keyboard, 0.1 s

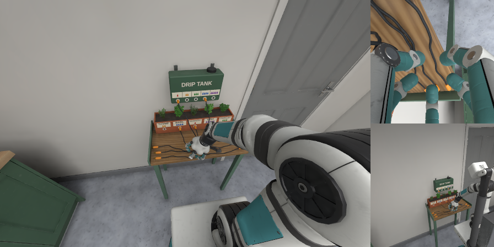R 51 621 418, -30 93 21, -90 -20 -39, 41, tips 0 -28 146, 27 -8 147, 17 23 147, -17 23 147, -27 -9 147. Base. Camera 732, 0 68 73, 100 0 0

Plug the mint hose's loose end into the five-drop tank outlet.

> a23 r1 s1 i1 q3 l1
